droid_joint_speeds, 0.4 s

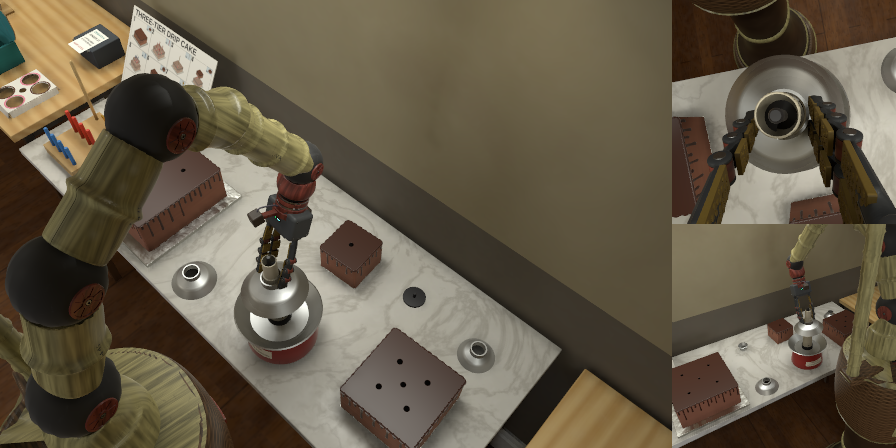R joints -16 19 30 96 3 57 15, 452 130 280, -38 -7 -92, 0 100 -7, 50. Torso joints 399. Base. Camera 145 -493 1356, 36 48 -80, 78 -62 -2

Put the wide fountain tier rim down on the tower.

[-0.04, 0.06, 0.02, -0.03, -0.05, -0.03, 0.08, 0.70, 0.000, 0.000, 0.000, 0.000]
